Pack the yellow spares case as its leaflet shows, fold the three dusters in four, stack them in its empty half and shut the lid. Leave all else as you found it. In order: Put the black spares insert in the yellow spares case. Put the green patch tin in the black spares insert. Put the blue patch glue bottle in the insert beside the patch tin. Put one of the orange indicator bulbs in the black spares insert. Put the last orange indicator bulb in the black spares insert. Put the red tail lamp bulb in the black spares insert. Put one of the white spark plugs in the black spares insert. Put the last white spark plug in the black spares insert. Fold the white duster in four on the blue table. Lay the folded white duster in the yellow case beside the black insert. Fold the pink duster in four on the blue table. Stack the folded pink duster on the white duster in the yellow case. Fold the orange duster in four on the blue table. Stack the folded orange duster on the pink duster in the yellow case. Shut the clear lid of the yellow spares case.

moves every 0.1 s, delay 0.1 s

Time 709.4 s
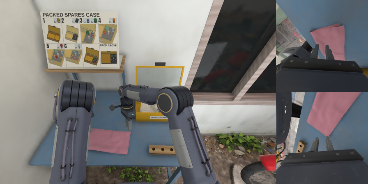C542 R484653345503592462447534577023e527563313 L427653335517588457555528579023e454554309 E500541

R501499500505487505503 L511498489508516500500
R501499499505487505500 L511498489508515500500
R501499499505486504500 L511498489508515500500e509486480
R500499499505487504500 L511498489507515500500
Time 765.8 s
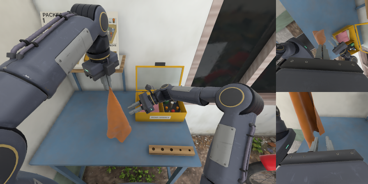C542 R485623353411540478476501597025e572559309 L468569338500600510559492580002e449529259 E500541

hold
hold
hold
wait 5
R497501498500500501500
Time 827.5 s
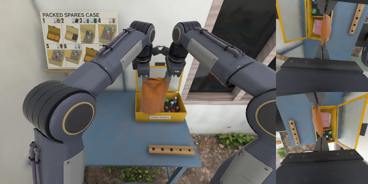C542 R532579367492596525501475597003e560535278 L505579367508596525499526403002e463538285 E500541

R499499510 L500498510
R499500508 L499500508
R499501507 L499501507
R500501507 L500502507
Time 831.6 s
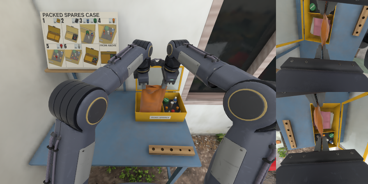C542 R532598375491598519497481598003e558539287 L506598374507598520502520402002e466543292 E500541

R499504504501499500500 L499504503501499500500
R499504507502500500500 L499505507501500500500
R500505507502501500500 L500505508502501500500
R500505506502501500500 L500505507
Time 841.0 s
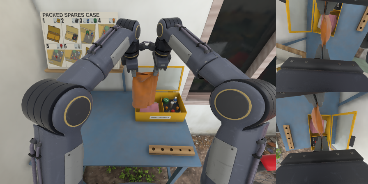C542 R519579377490596526493473596003e551539289 L493579375506596528507528404002e459539287 E500541

hold
hold
L501499499
hold
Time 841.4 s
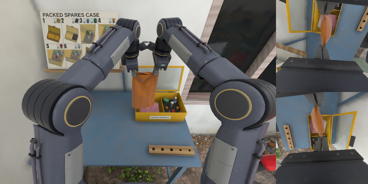C542 R519579377490596527493473596003e551539289 L493579375506596528507528404002e459539288 E500541

hold
hold
hold
hold
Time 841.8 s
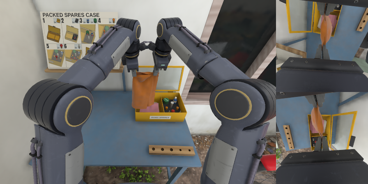C542 R519579377490596527493473596003e551539289 L493579375506596528507528404002e460539288 E500541

R489499498501497500500 L489499495500497500500
R479499496501495500500 L479499492500495500500
R475499495501494500500 L476498491501495500500
R476499496501494500500 L476499491501495500500
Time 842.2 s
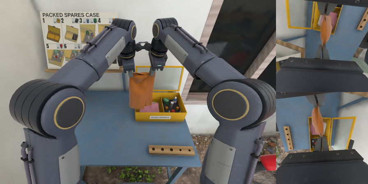C542 R512579376489596527487472595003e549539290 L486578373505596529512528405002e455536284 E500541

R477498497501495500500 L477499491501494500500
R476499497500495501500 L477499491501494501500
R475499496500494501500 L476499491500495501500
R476499496501494500500 L476499491500494500500
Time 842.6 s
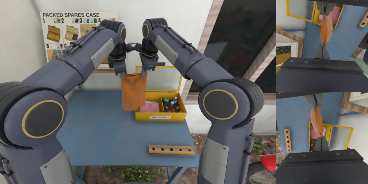C542 R501578376486595526480471594003e544541292 L476578369502595530520529406002e449534278 E500541

R476503498501494500500 L477502492501493500500e492496489
R474506500501493500500 L477506493501493500500
R475507501501492500500 L478507495500493500500
R475507501501492501500 L477507495500492501500
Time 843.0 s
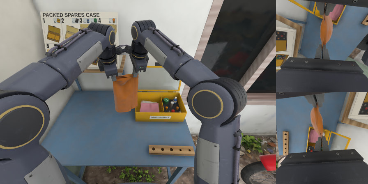C542 R490581376483595526470470591003e539543295 L466581367499595531530530409002e445532274 E500541

R474508501501492501500e484507507 L477507494501492501500
R474508500501492501500 L478507494501493500500
R474507500501493501500 L477507494501492500500
R475507501501493500500 L478507494501492501500
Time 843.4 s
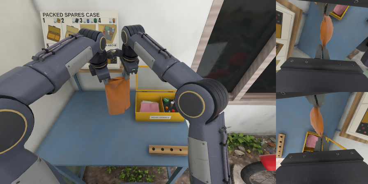C542 R479584377479595525460469586003e533546298 L455584365495595532540531414002e441532270 E500541

R475507501501492500500 L477507494500493501500
R475507500501492500500 L477507494500493500500
R475507500501492501500 L478507494501492500500
R476508501501493501500 L479507495501492501500
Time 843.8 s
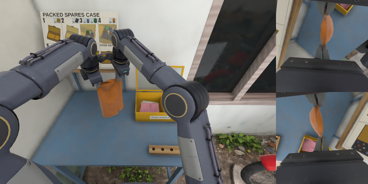C542 R467588377476594523450468580003e526551302 L445588363490594532550532419002e437531267 E500541

R482509501500495501500 L485509496500495501500
R488510500500497500500 L490510498500497500500
R492510500501498500500 L492511499500498500500
R492510500501498500500 L493510498500498500500
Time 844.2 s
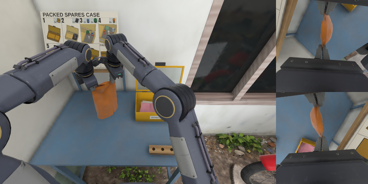C542 R461592378475594522446468577003e522554304 L439592362488594531554532422002e436531266 E500541

R491511500500498500500 L493510498500498500500
R491510500500498500500 L492510499500498500500
R492510500500498500500 L492511499500498500500
R492511500500498500500 L493510498500498500500
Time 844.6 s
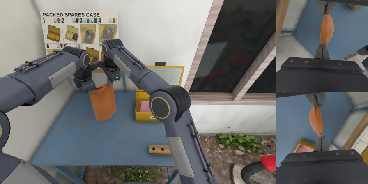C542 R457598379475594521443468576003e519557306 L436597362487594531557532424002e435532267 E500541

R492510500500498501500 L493510498500498500500
R492510500500498500500 L493510499500498501500
R492511500500497500500 L493510499501498501500
R492510500 L493510499501498500500
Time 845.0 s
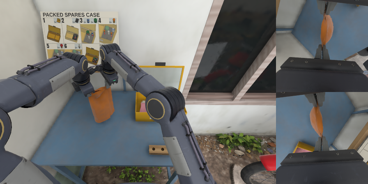C542 R453603379474594520441468574003e517560307 L432602362486594530559533426002e435532267 E500541

R494508500 L495508499500498500500
R496504500501499500500 L497505498
hold
hold
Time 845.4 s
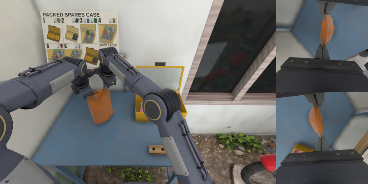C542 R450605380473594520440468573003e515562308 L430605362486594530560532427002e435532268 E500541

hold
hold
hold
R502499499
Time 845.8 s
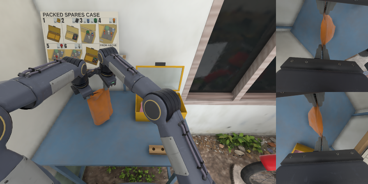C542 R450605380473594520440468573003e515562308 L430605362486594530560533427002e435532268 E500541

R503499499 L502499500
hold
hold
L501499498
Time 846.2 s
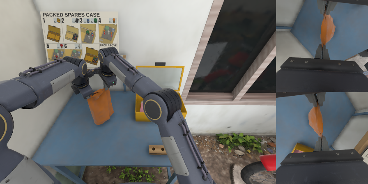C542 R451605380473594520440468573003e516562308 L430605363485594530560533427002e435532268 E500541

hold
hold
hold
hold
